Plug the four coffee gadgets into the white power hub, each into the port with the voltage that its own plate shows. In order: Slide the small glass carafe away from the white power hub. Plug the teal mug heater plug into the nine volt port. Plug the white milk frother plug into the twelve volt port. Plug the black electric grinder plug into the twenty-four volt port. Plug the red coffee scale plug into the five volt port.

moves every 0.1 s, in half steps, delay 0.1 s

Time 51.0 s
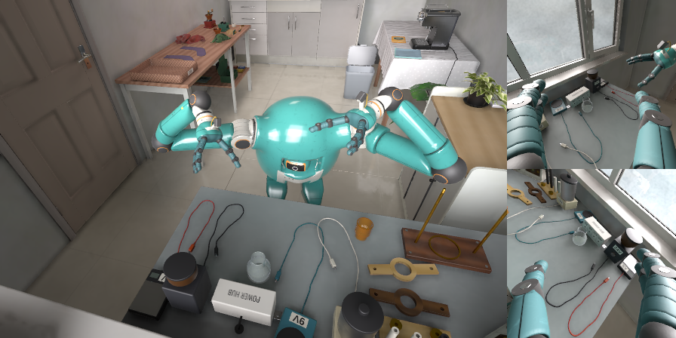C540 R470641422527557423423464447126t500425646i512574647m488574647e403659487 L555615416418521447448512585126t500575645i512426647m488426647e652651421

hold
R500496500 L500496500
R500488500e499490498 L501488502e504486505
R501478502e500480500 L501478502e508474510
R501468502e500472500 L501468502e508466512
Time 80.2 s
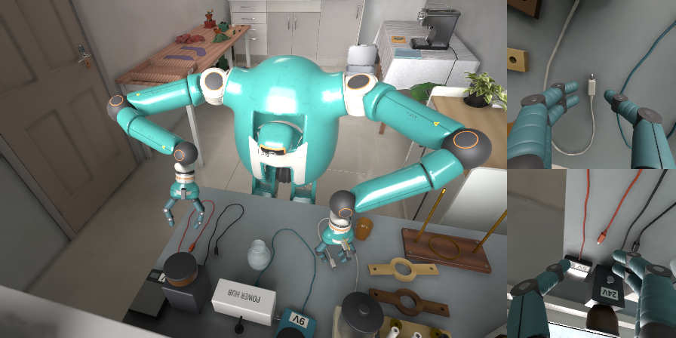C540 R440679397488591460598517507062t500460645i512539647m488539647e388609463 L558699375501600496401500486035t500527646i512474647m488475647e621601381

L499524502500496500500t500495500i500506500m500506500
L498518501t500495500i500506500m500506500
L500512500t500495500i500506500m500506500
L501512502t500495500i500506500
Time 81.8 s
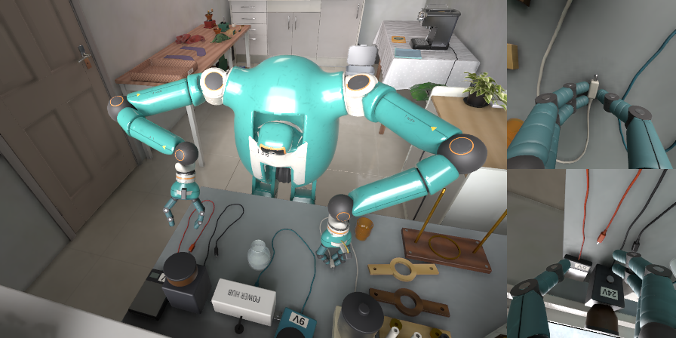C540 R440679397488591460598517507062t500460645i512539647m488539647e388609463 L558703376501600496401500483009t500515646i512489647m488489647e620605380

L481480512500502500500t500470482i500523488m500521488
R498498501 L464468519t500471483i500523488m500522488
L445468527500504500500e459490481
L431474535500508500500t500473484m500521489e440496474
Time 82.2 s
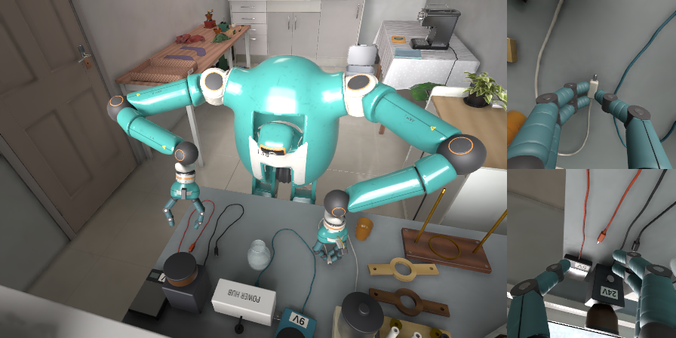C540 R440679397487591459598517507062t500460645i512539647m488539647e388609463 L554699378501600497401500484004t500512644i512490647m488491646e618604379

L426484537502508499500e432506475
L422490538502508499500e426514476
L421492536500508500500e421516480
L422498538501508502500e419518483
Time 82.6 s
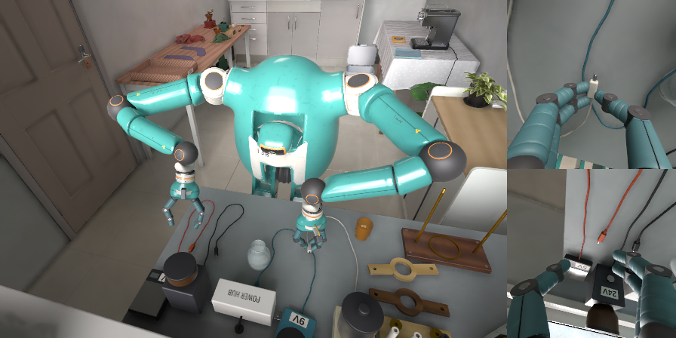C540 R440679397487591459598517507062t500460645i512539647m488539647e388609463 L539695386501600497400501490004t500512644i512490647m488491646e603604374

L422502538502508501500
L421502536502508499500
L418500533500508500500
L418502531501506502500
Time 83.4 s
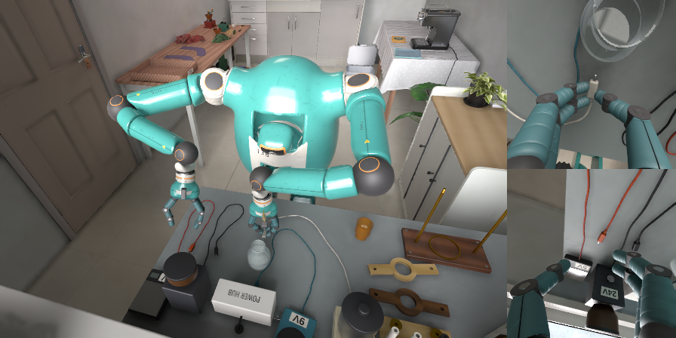C540 R440679397487591459598517507062t500460645i512539647m488539647e388609463 L503695400501600498400501502004t500512644i512490647m488491646e566612373

L418504485
L421504474
L428502457500500500500
L437502444
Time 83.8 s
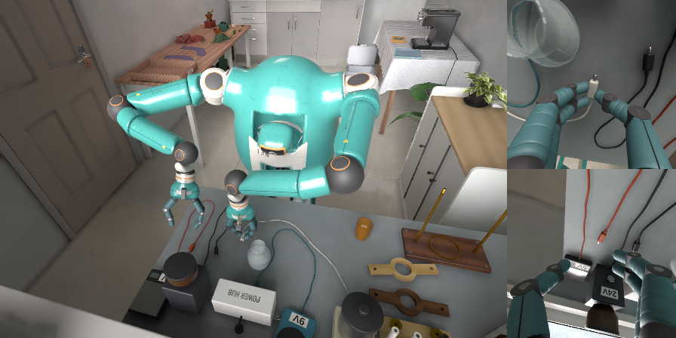C540 R440679397487591459598517507062t500460645i512539647m488539647e388609463 L485696396500600499400500504004t500512644i512490647m488491646e552615377

L451504433
L467502424
L488502418
L506502417
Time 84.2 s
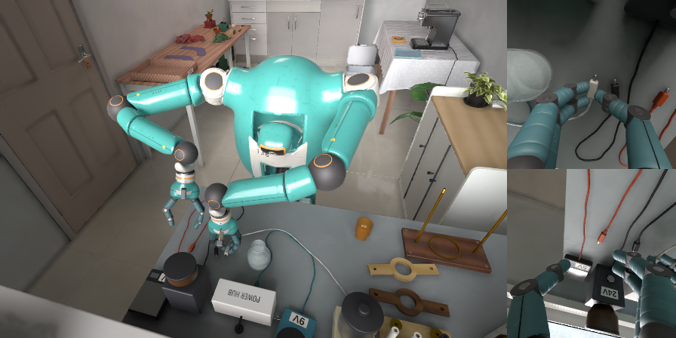C540 R440679397488591459598517507062t500460645i512539647m488539647e388609463 L474697385501600499400501505004t500512644i512490647m488491646e544616382

L529502424
L545500434
L551500453
L548500471
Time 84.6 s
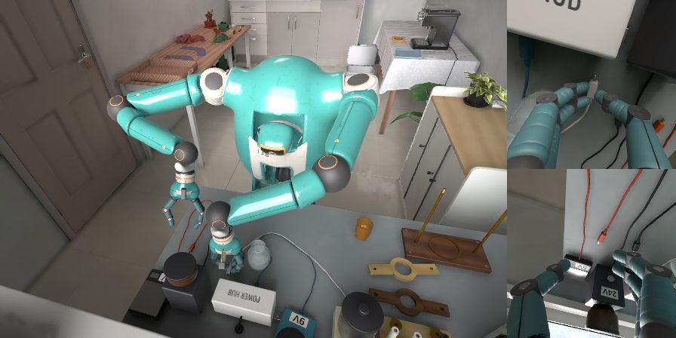C540 R440679397488591459598517507062t500460645i512539647m488539647e388609463 L479697366500600499400500504004t500512644i512490647m488491646e548616379

L538500482499500498500
L530500489
L521500494
L513500496
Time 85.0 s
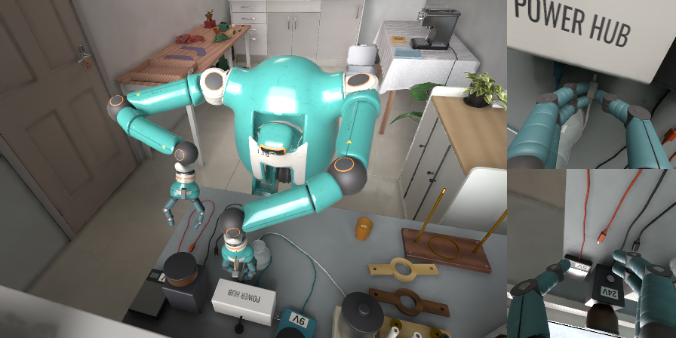C540 R440679397488591459598517507062t500460645i512539647m488539647e388609463 L487697361500600498400501505004t500512644i512490647m488491646e556615376

L508500498
hold
hold
hold
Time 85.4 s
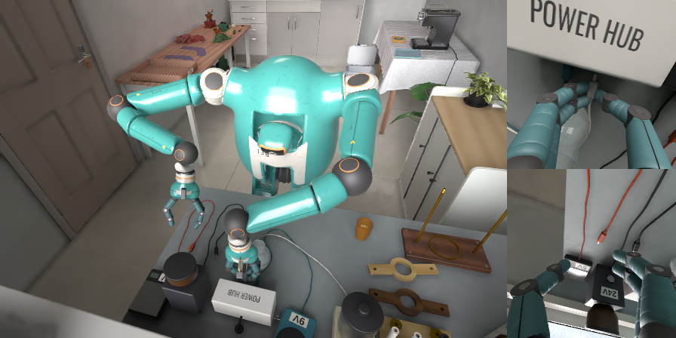C540 R440679397488591459598517507062t500460645i512539647m488539647e388609463 L489697360501600498400501504004t500512644i512490647m488491646e558615375

hold
L499502496502506499500
L500504492504512499500
L499504490504512499500
L499502490504508499500
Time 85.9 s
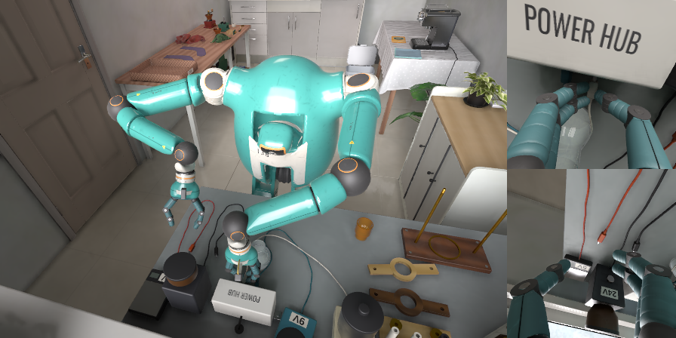C540 R440679397488591459598517507062t500460645i512539647m488539647e388609463 L489697360501600500400501509004t500512644i512490647m488491646e557615376

L497500490
L497500489
L495500485
L496498480
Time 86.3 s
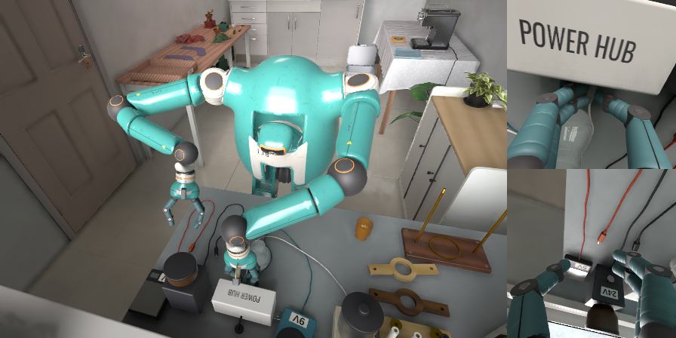C540 R440679397488591459598517507062t500460645i512539647m488539647e388609463 L489698358502600502401501513004t500512644i512490647m488491646e555616376

L496498474
L493500471
L496500478
hold
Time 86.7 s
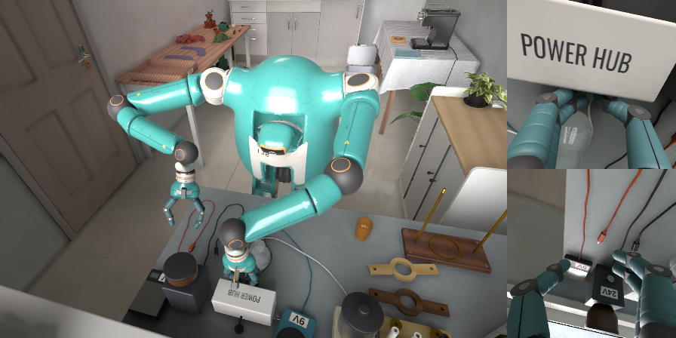C540 R440679397488590459598517507062t500460645i512539647m488539647e388609463 L488698356502600503401502513004t500511644i512489647m488490646e553616377

hold
hold
L499502490
L501502498
L502502501
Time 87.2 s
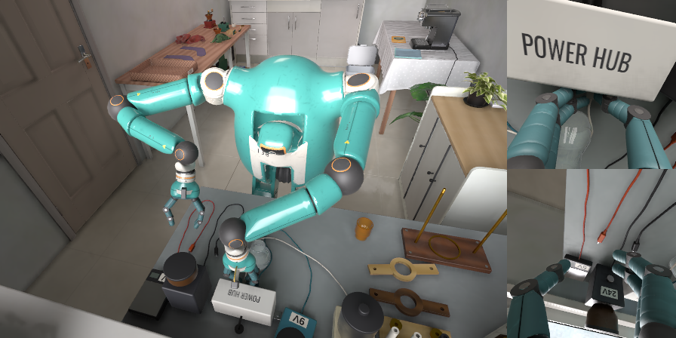C540 R440679397488590459598517507062t500460645i512539647m488539647e388609463 L488697356502600502401501513004t500511644i512489647m488490646e553616377

L503502503
hold
hold
Rt500504500i500496500m500496500 L500502500t500474485
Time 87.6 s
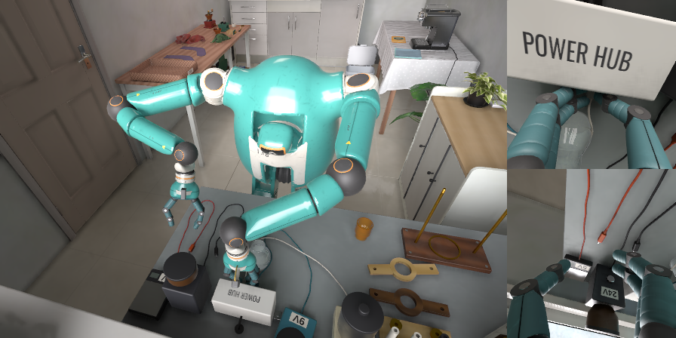C540 R440679397488591460598517507062t500460645i512539647m488539647e388609463 L488697356501600501401501512004t500511644i512489647m488490646e555616377

Rt500512500i500488500m500488500 L499502498t500481490i500517492m500515493
Rt500512500m500488500 Lt500496498i500503497m500502498
R502500499t500503500i500497500m500497500 L501498498t500507501i500494499m500493500
R506502498502500499500t500513497i500489498m500490498 L502490499t500508502i500493500m500491501
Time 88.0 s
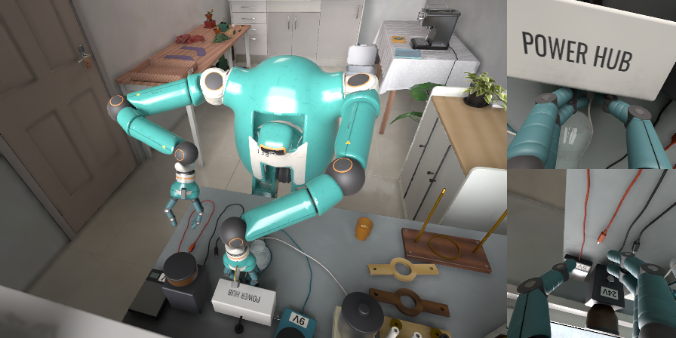C540 R440679397488591460598517507042t500470645i512529647m488529647e388609463 L488698356501600501401501512006t500512644i512488646m488490646e554616377

R513502494506500498500t500503499i500497499m500497499e505498482 L502474501t500508502i500493501m500491501
R522504491510500497500t500514496i500488497m500488497 L512452507496500501500i500496501m500495501
R531506486511500497500t500498502i500501501m500501501 L527436513492502502500t500501500m500499500
R540512486513500494500t500496502i500502501 L551440516490502503500
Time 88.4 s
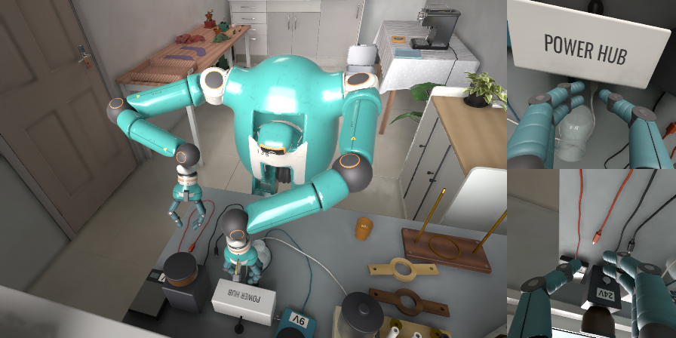C540 R444680396489593464599515508027t500479643i512522645m488523645e389609459 L490690357501600499401501513022t500520646i512482647m488481647e557612375

R543514483515500493500 L573448513486502502500
R543516483515500495500 L589462511484504503500
R542518485515500495500t500499500 L593474509486504502500
R540522486517502495500 L597484508486504502500
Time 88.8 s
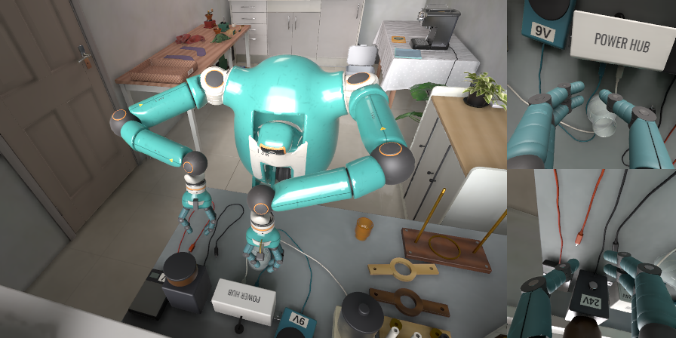C540 R453683393493596475599510510036t500473646i512526647m488526647e394615448 L507679359498599488401500515021t500520646i512482647m488482647e576602371

R537524485517502495500 L597488508486504502500
R533530486515500493500 L598492506486504502500
R529534487515500493500 L597494504486504502500e596476521
R522536491515500495500 L598496506484504503500
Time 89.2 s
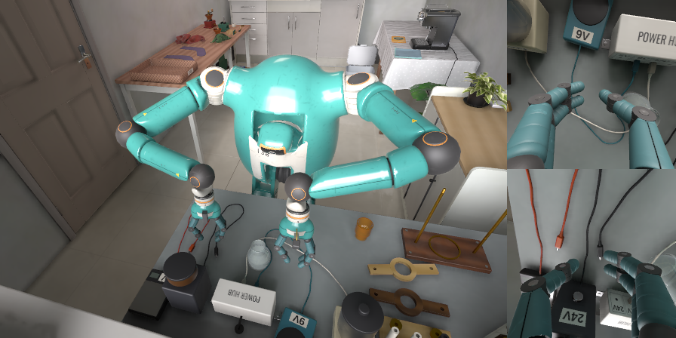C540 R461690390497599487599504510036t500473646i512526647m488526647e400620439 L528677360496597476402500518021t500520646i512482647m488482647e598597372

R517536493513500496500 L597496504484504503500
R509532495510500497500 L597498502486504502500
R504524499506500498500 L592498501486504502500
R500514500 L580498503488502502500
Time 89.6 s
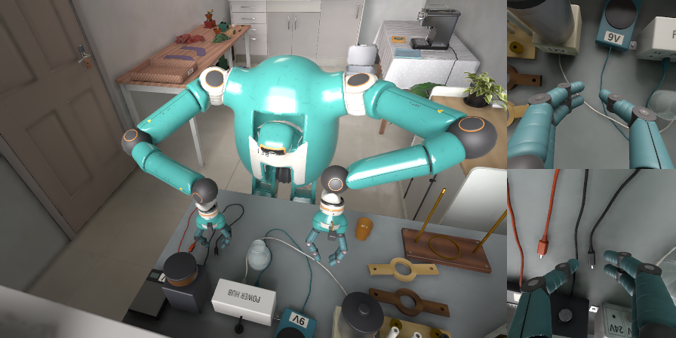C540 R464697389500600496599501510036t500473646i512526647m488526647e405625435 L550676361493593465402500521021t500520646i512482647m488482647e620593380

L564500504490502501500
R500502500 L542500500494502500500
L525500499496502501500
L511500501498500501500
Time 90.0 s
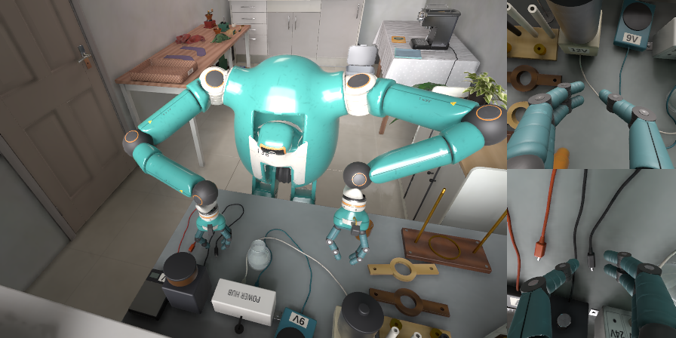C540 R464698389500600497599501510036t500473646i512526647m488526647e405626435 L562676361491591459403500522021t500520646i512482647m488482647e633591390

hold
hold
L499500498
R500502500t500504500i500496500m500496500
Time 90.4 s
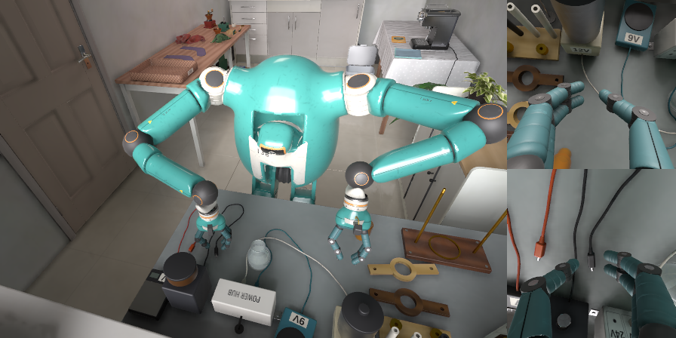C540 R464698389500600497599501510036t500473646i512526647m488526647e405626435 L562676362491591459402500522021t500520646i512482647m488482647e635591391

R499510498t500505500i500495500m500495500
R499518498500498500500t500505500m500495500
R499522498t500505500i500495500m500495500
R499522498500498500500t500505500i500495500m500495500
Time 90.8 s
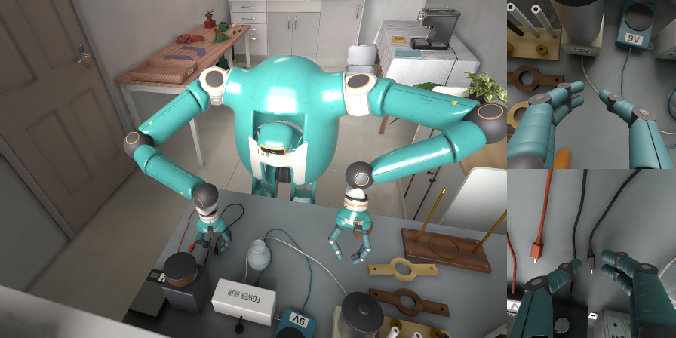C540 R464701388500600496599501511027t500478645i512521647m488522647e406627435 L562676361491591459402500522021t500520646i512482647m488482647e635591391

R500518500t500505500i500495500m500495500
R500512500t500505500i500495500m500495500
R498508501t500505500i500496500m500495500
Rt500505500i500496501m500495500
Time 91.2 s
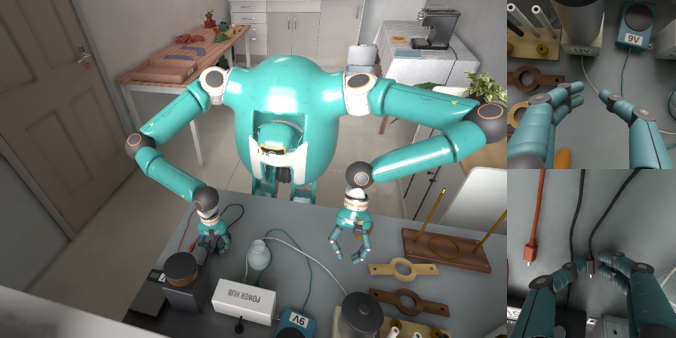C540 R465703388500600496599500512016t500483645i512517646m488516647e406629435 L563676362491591459402500522021t500520646i512482647m488482647e635591391

Rt500505500m500495500
Rt500505500i500496501m500495500
Rt500501500i500495500m500499500
Rt500499499i500495500
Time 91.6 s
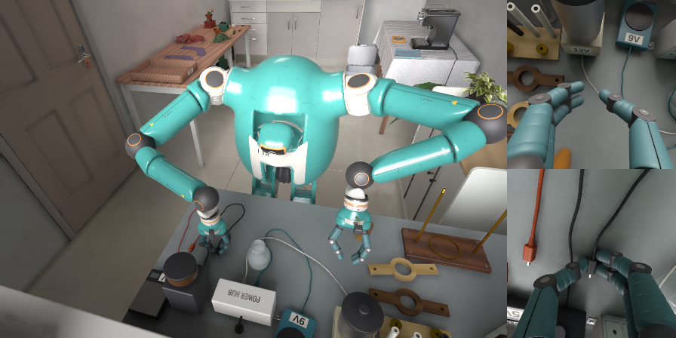C540 R465703388501600497599500512009t500487646i512515647m488513647e406629435 L563676362491591459402500522021t500520646i512482647m488482647e635591391

Rt500499499i500494500
Rt500512495i500492497m500490496
Rt500524489i500485494m500482492
Rt500531482i500479490m500476488
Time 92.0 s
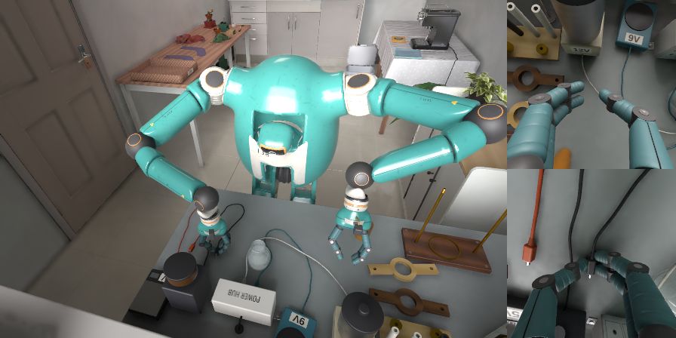C540 R465703388501600497599500511007t500488645i512512646m488512647e406629435 L563676362491591459402500522021t500520646i512482647m488482647e635591391

Ri500479490m500476488
R498498499t500528483
R500486494501502502500
R511472476500508500500
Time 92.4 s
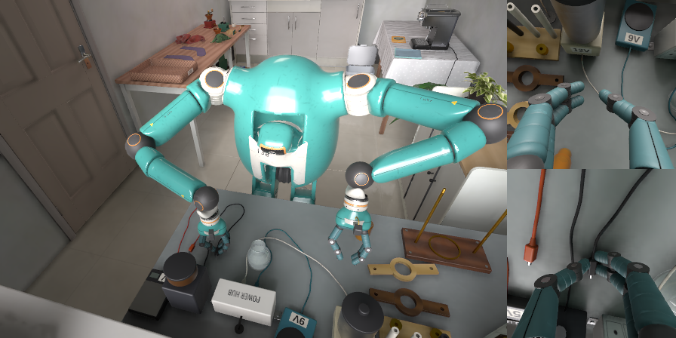C540 R464703388500600497599500511005t500490644i512512646m488512647e406629435 L562676362491591459402500522021t500520646i512482647m488482647e635591391

R523466458502512499500
R533474442502516499500
R540486431502518499500
R542496433502518499500
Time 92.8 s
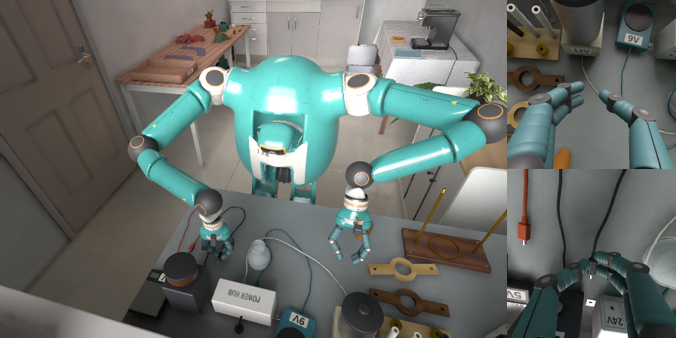C540 R470697378500600498600500501005t500490644i512512646m488512647e411627428 L562675361491591459402500522021t500520646i512482647m488482647e635591391

R544500439500516500500
R538502453500512500500
R529502466500506500500
R518500478
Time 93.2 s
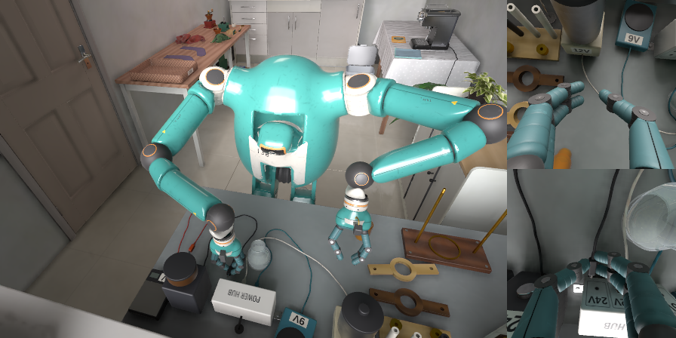C540 R479697366500600499600500491005t500490644i512512646m488512647e424628418 L563676361491591459402500522021t500520646i512482647m488482647e635591391

R511500488
R505500494
hold
R502500499
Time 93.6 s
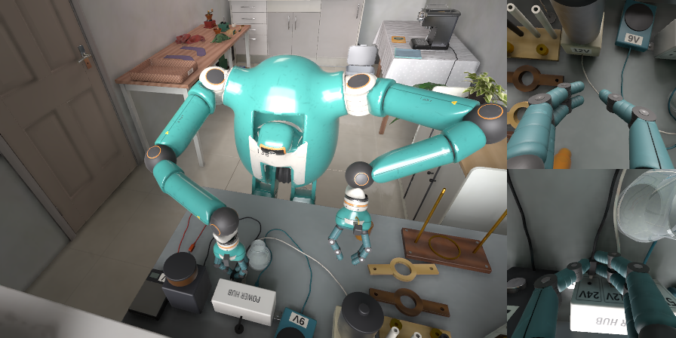C540 R481697363500600499600500490005t500490644i512512646m488512647e428628416 L562676361491591459402500522021t500520646i512482647m488482647e635591391

hold
hold
hold
R499500496502502499500
R498498492504504499500
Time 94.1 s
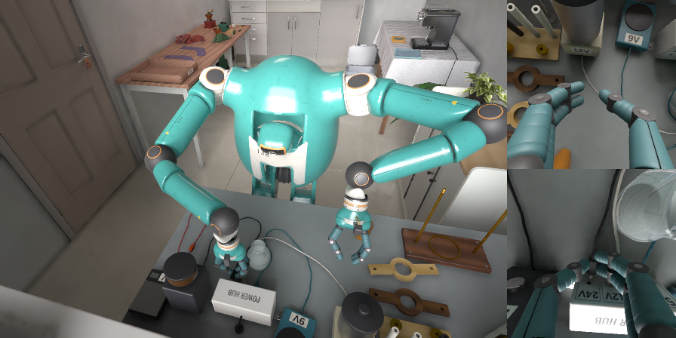C540 R481697363500600499600500491005t500490644i512512646m488512647e428628416 L562676361491591459402500522021t500520646i512482647m488482647e635591391

R497498490504502499500
R497498490
R497500490502502499500
R497500490
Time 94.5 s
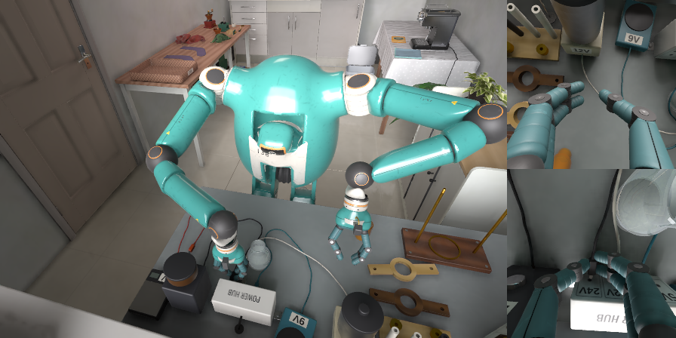C540 R480696361501600501599499489005t500490644i512512646m488512647e429628415 L562676361491591459402500522021t500520646i512482647m488482647e635591391

R496500487
R495500485
R494500481
R495498476
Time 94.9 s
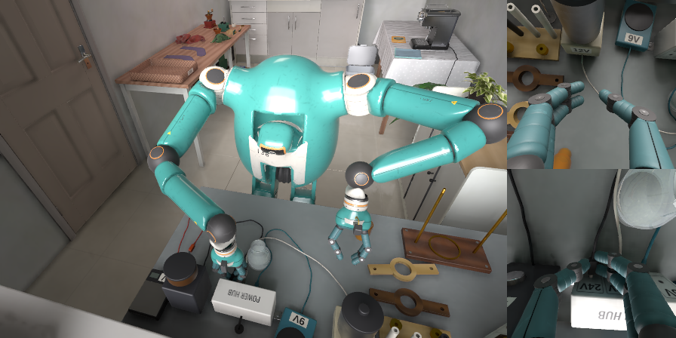C540 R480697359501600502599499488005t500490644i512512646m488512647e431628414 L562676362491591459402500522021t500520646i512482647m488482647e635591391

hold
R496498487
hold
hold
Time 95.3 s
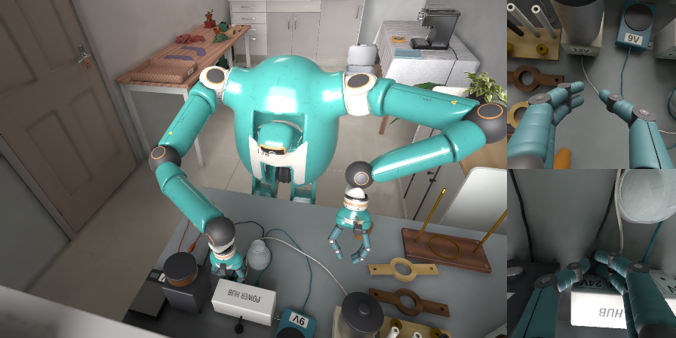C540 R479697358501600503599499488005t500490644i512512646m488512647e432628413 L562675362491591459402500522021t500520646i512482647m488482647e635591391

R498498494
R500498500
R501498502498500501500
R503498503
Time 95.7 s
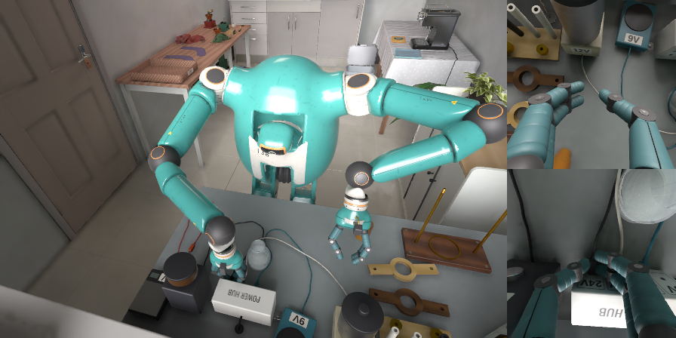C540 R479697358501600502599499488005t500490644i512512646m488512647e431628414 L562675362491591459402500522021t500520646i512482647m488482647e635591391

hold
hold
R502498499t500524486i500482491m500479489
R501498498t500508494i500494496m500492495
Rt500490500i500509500m500508499
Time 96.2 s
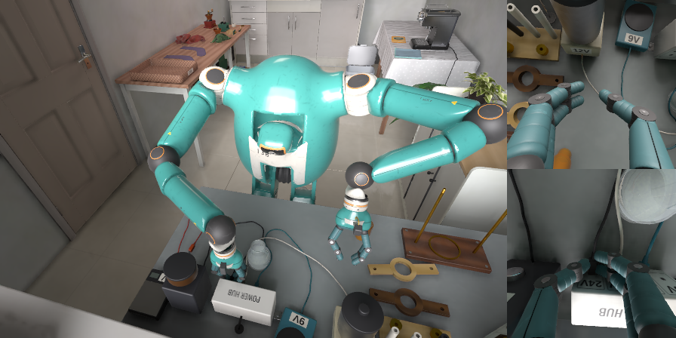C540 R479697358501600502599500488005t500490644i512512646m488512647e431628414 L562676361491591459402500522021t500520646i512482647m488482647e635591391

R500496500t500483501i500514501m500514500
R499486504498500501500t500482502i500516502m500515501
R496480514496502501500t500488501i500510501m500510500e476486505
R486472529485504500500t500496500i500504500m500504500e448484522 Le498494499
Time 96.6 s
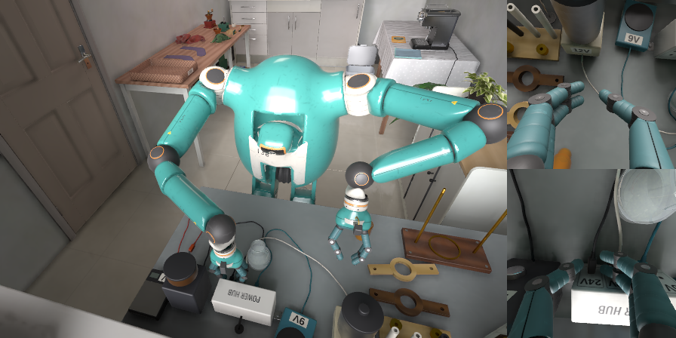C540 R479695358501600501599500488029t500477645i512523646m488522646e431627414 L562676361491591459402500522021t500520646i512482647m488482647e635591391

R474468544475506501500
R455468558469510501500t500501500i500499500
R442478570470512499500
R433486575479512498500
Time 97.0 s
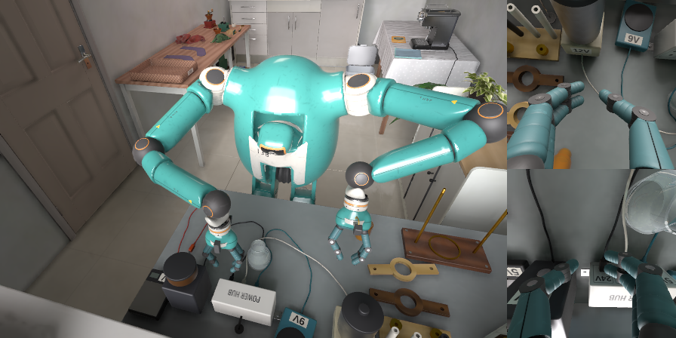C540 R473689367499599485599498484037t500472645i512527646m488527646e416624423 L562676361491591459402500522021t500520646i512482647m488482647e634590391

R428494574489514497500
R425504569501514498500
R424514565514512498500
R428524553525512499500
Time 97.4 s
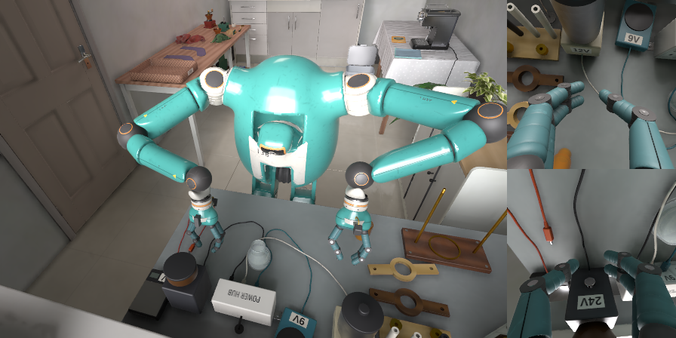C540 R458687383499597475596494474036t500473645i512526647m488527646e399622442 L562676362491591459402500522021t500520646i512482647m488482647e634591391

R437534542529512498500
R457538524525508499500
R476534509516506499500
R490522501508502500500
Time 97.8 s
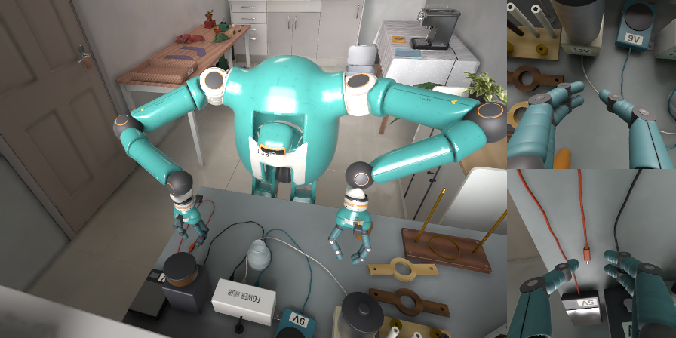C540 R445693392499600491594498466036t500473645i512526647m488527646e394620449 L562676362491591459402500522021t500520646i512482647m488482647e634591391

R498512499
hold
R500502500
hold
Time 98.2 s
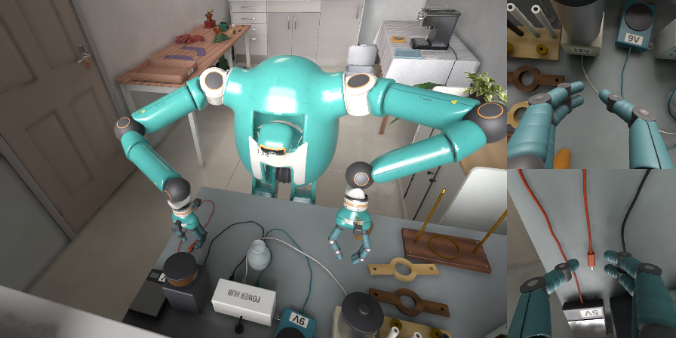C540 R443697392499600497593500465036t500473645i512526647m488527646e395621448 L562676361491591459402500522021t500520646i512482647m488482647e634591391

hold
R500510500t500504500i500495500m500495500
R499520498
R499526498t500504500i500495500
R499526498501498502500t500504500i500495500m500495500
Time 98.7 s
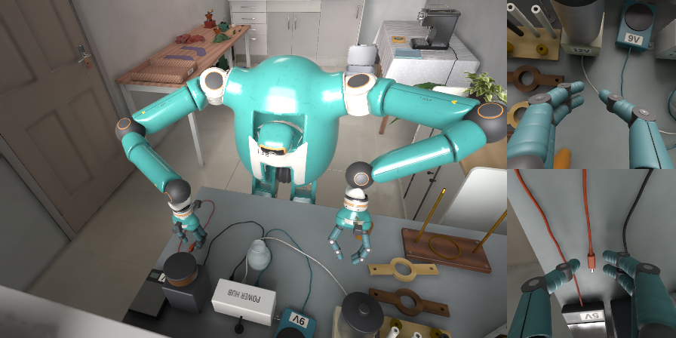C540 R443700392499600497593500464031t500475645i512523647m488524646e395623448 L562676362491591459402500522021t500520646i512482647m488482647e634591391

R500520500t500504500i500495500m500495500
R500512500500500500500t500504500i500495500
Rt500504500i500496500m500495500
R496508501t500504500i500496500m500495500
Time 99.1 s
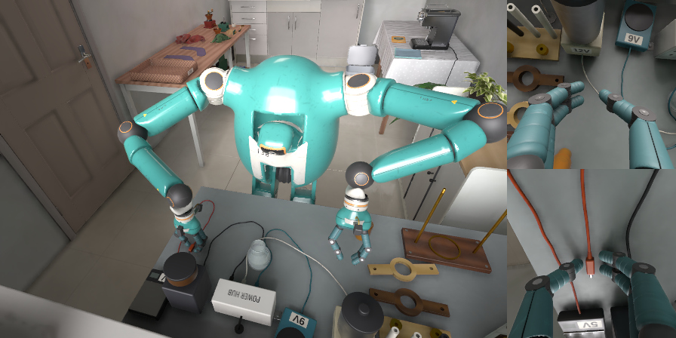C540 R444703392499600497594500465021t500480645i512518646m488518646e396625448 L563676362491591459402500522021t500520646i512482647m488482647e634590391

Rt500504500
Rt500504500m500495500
Rt500504500i500496500m500495500
Rt500504500m500495500
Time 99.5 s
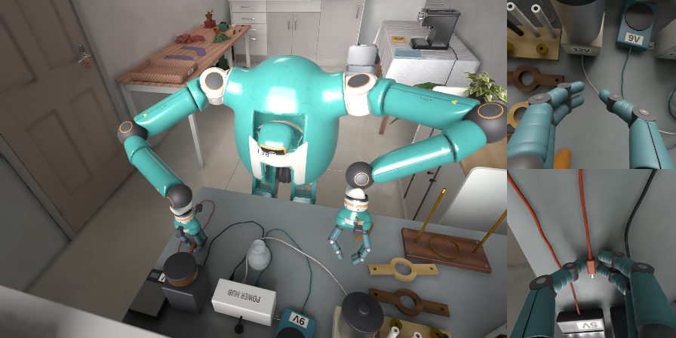C540 R444703392499600497594499465014t500484645i512517646m488514647e396625448 L563676362491591459402500522021t500520646i512482647m488482647e634591391

Rt500504499i500498500m500496499
Rt500515493i500491496m500488494
Rt500524486i500484492m500479489
Rt500526484i500482491m500477488
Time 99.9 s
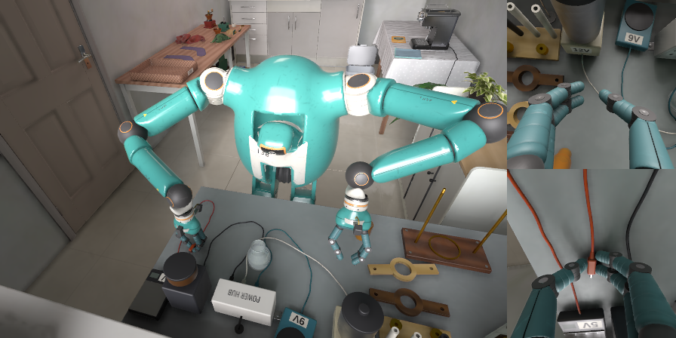C540 R443703392499600497594500465008t500487645i512513645m488512646e396625448 L563676362491591459402500522021t500520646i512482647m488482647e634591391

Rt500525485i500481492m500478489
R499504502i500482492m500478490
R501498502
R507488502
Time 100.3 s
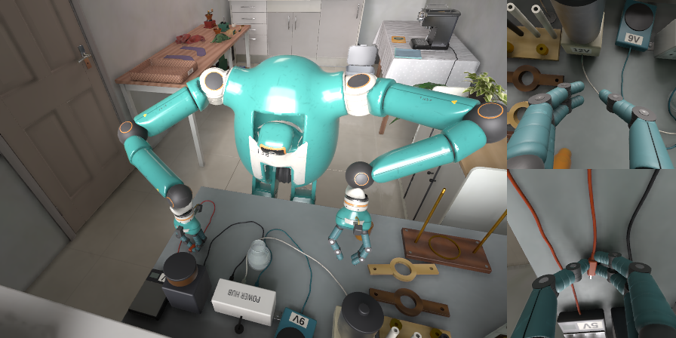C540 R443704392499600497594500465005t500489643i512512644m488511646e396625448 L562676362491591459402500522021t500520646i512482647m488482647e634591391

R524476503500498500500
R544466506500496500500
R564468510500494500500
R577474514502492499500
